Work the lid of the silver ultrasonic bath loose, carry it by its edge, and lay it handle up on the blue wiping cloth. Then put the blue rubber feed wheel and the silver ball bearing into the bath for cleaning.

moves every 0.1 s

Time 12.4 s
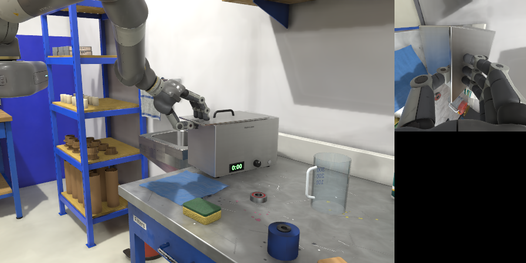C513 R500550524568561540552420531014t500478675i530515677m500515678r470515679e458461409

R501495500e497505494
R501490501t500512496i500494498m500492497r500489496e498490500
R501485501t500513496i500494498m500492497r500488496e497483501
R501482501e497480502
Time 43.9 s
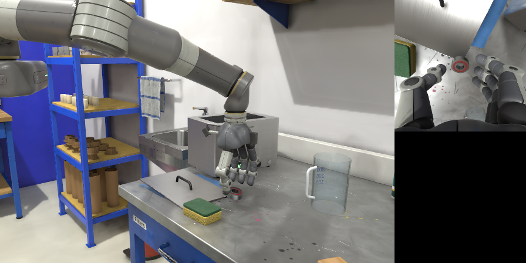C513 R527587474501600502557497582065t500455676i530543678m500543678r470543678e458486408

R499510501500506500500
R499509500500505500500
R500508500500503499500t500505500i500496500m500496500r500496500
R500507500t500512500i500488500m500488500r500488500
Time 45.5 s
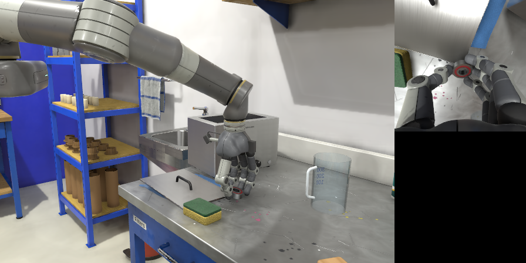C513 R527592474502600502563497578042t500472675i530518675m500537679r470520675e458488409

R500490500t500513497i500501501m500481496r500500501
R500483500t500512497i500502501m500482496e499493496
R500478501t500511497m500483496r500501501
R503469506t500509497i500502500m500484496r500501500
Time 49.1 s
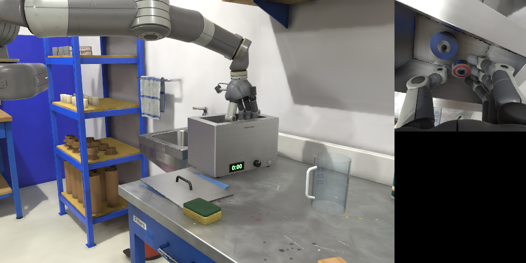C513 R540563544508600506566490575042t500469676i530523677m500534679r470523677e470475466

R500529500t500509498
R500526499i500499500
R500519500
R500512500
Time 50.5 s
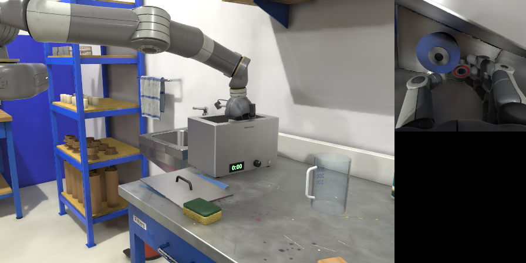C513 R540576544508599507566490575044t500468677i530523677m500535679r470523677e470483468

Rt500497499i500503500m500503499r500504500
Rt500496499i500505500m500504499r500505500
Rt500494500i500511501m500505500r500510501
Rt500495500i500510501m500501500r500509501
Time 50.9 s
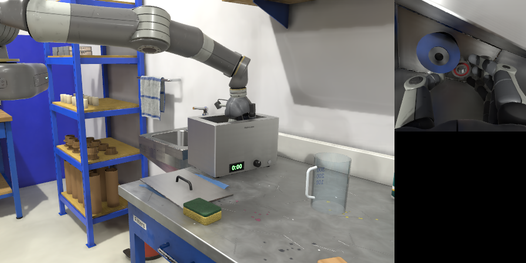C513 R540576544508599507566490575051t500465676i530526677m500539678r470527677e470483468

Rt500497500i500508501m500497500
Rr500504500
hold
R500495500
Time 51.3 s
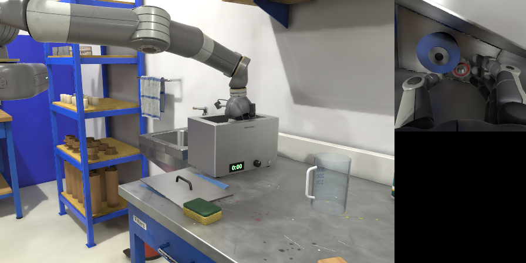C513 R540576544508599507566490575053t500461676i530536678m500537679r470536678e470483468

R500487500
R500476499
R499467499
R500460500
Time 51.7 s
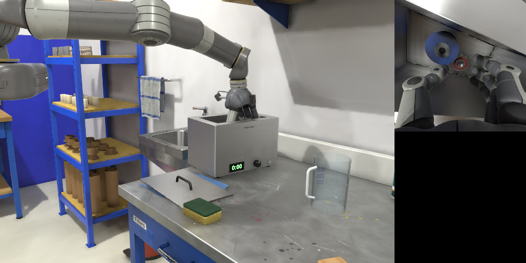C513 R540569543509599507566489575053t500461676i530536678m500537679r470537678e471477466

R500458501
R500458501
R499460500
R498467498
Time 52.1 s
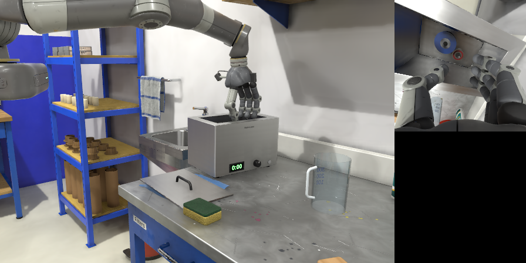C513 R540550544509599507566489575053t500461676i530536678m500537679r470537678e470467465

R496476497t500496500i500504500m500504500r500504500
R489485493t500488500i500513500m500512500r500512500
R481490487t500484500i500517500m500516500r500516500e500489475
R473494480
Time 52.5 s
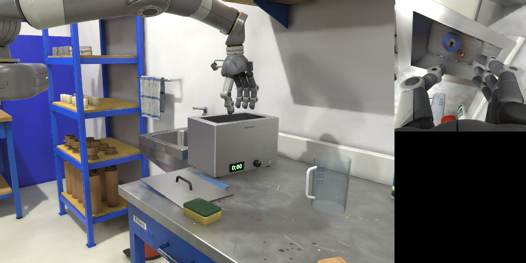C513 R537541541509599507566489575065t500455676i530543678m500543679r470543678e470461458

R468497477
R467499478
R469499480
R477499485
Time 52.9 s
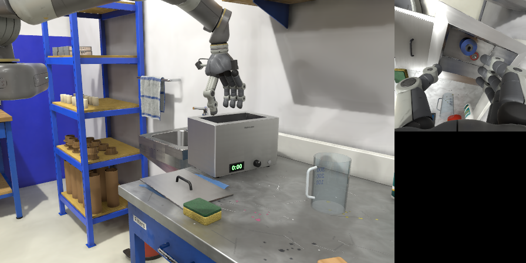C513 R521539531509599507566489575084t500445676i530553678m500553679r470553678e467454441

R486500491
R494500496
R499500499
hold
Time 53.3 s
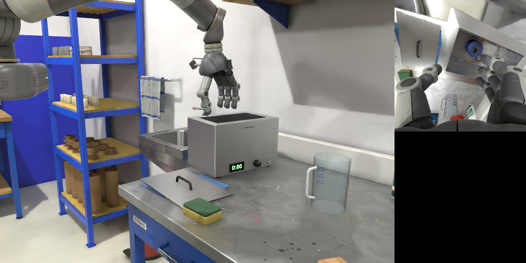C513 R518539528509599507566489575085t500445676i530553678m500553679r470553678e466452438

hold
hold
hold
hold
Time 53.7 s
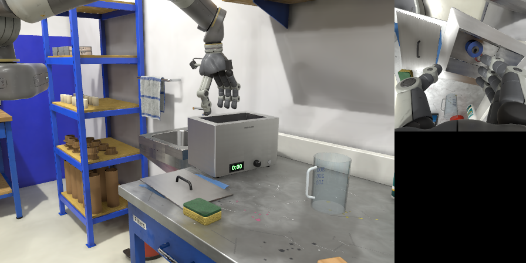C513 R518539528508599507566490575085t500445676i530553678m500553679r470553678e466452438

hold
hold
hold
hold
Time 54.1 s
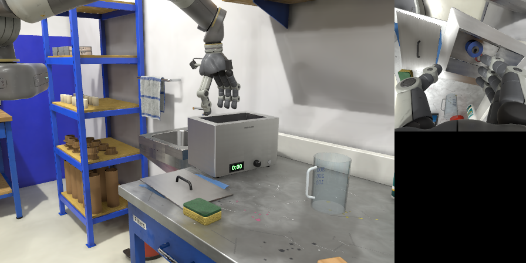C513 R518539528508599507566490575085t500445676i530553678m500553679r470553678e466452438

done
